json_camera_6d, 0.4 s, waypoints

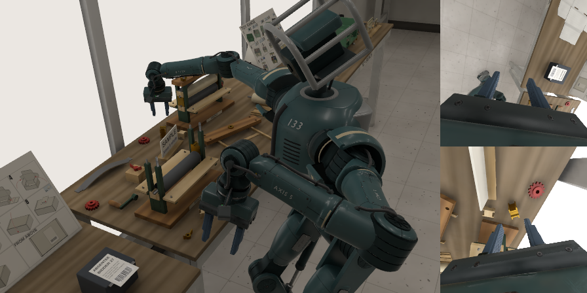R -250 -143 1935, 2 71 70, -100 2 1, 44. L 0 203 985, -18 87 46, -89 -34 30, 58. Base. Camera 986, -5 -86 -51
{"right": {"position": [-0.250, -0.143, 1.935], "rotation": [0.002, 0.701, -0.713, -1.000, 0.018, 0.015], "gripper": 0.044}, "left": {"position": [0.000, 0.203, 0.985], "rotation": [-0.418, 0.351, -0.838, -0.890, -0.344, 0.300], "gripper": 0.058}, "base": [0.000, 0.000, 0.000]}

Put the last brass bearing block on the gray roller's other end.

{"right": {"position": [-0.251, -0.099, 1.987], "rotation": [0.064, 0.718, -0.693, -0.997, 0.074, -0.015], "gripper": 0.044}, "left": {"position": [0.001, 0.203, 0.985], "rotation": [-0.418, 0.351, -0.838, -0.890, -0.343, 0.300], "gripper": 0.058}, "base": [0.000, 0.000, 0.000]}
